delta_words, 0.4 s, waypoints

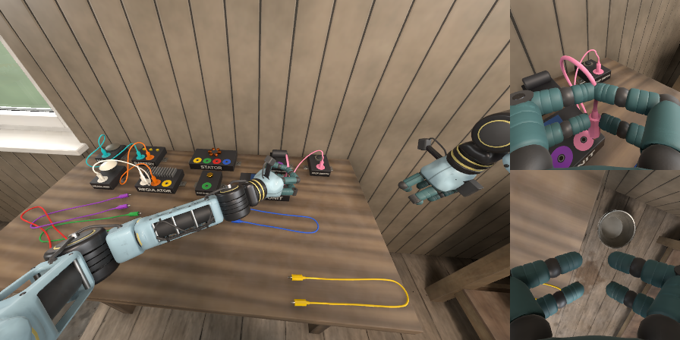R 408 382 314, -5 98 17, 97 0 26, 22, tips 19 -19 109, 19 20 109, -19 19 109, -19 -20 109. L 105 402 428, 70 20 68, 70 -1 -72, 0, tips 19 4 106, 19 -6 106, -19 -11 107, -19 11 107. Base. Camera 529, 0 68 74, 100 0 0

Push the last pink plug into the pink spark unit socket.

R right 1 down 1 tipaway 0t500500500i500500500m500500499r500500500 L right 2 down 26 away 22 tipaway 3 tipright 2t500487487i500520479m500521479r500479479 B500499500
